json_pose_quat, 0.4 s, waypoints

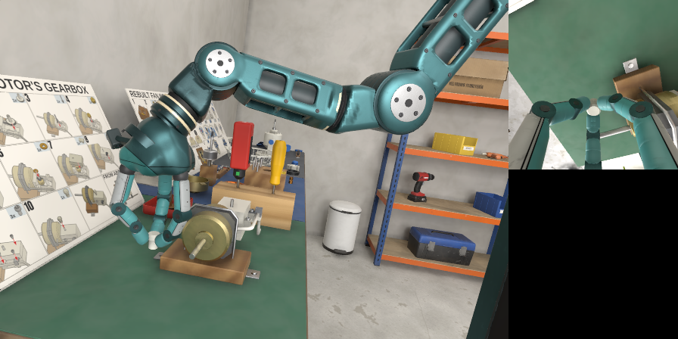R 558 134 879, 0 1 -100, -82 -57 -1, 13, tips 0 -14 151, 13 7 151, -13 8 151. Camera 408 562 1077, 5 -98 -20, -99 -7 13
{"arm": {"position": [0.558, 0.134, 0.879], "rotation": [0.005, -0.886, 0.464, 0.000], "gripper": 0.013, "thumb": [0.000, -0.014, 0.151], "index": [0.013, 0.007, 0.151], "middle": [-0.013, 0.008, 0.151]}}

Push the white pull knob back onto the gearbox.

{"arm": {"position": [0.529, 0.088, 0.944], "rotation": [0.001, -0.890, 0.457, -0.002], "gripper": 0.000, "thumb": [0.000, 0.002, 0.143], "index": [-0.009, -0.005, 0.137], "middle": [0.008, -0.003, 0.138]}}
